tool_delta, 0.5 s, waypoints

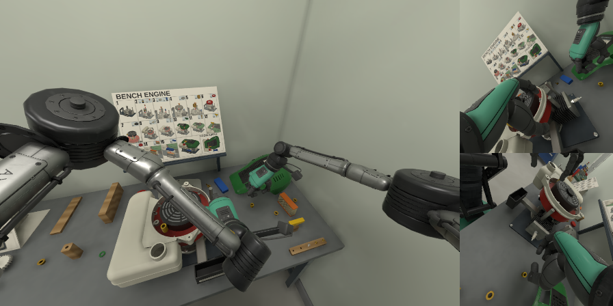R 123 522 415, 10 99 6, -94 11 -31, 9, tips 18 29 107, 18 64 108, 6 43 74, -10 41 66, -22 39 59. L -22 429 254, -16 94 31, 32 34 -88, 69, tips 15 -5 124, 24 -89 126, 6 -89 125, -10 -40 66, -21 -39 60. Base. Head 0 35. Camera 703, 0 59 81, 100 0 0

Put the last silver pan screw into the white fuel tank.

R642399598489498440501t500500500i500500500m500500500r500500500l500500500 L500500500500500500501t500500500i500500500m500500500r500499500l500500500 B500500500 E500500
